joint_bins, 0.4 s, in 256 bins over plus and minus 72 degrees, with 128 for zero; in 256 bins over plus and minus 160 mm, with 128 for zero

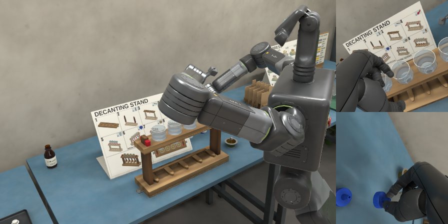R joints 92 54 -122 97 -136 76 -97, 476 -424 70, -22 -34 -91, 86 -51 -2, 0, tips 15 37 124, 17 55 125, 6 44 68, -10 40 60, -21 40 54. L joints 132 42 -116 127 85 -47 67, 384 57 330, -5 -16 -99, -89 45 -3, 31, tips 15 -15 124, 15 -78 125, 6 -44 74, -10 -40 66, -21 -39 60. Torso joints 338. Base. Camera -87 1074 910, 42 -79 -45, -89 -45 -4

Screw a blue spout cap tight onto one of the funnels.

136 139 137 140 145 119 129 0 128 128 128 128 128 128 128 128 125 128 129 126 128 129 126 121 139 130 127 130 139 135 81 128 128 128 128 128 128 128 128 128 128 128 128 128 128 128 129 128 128 128
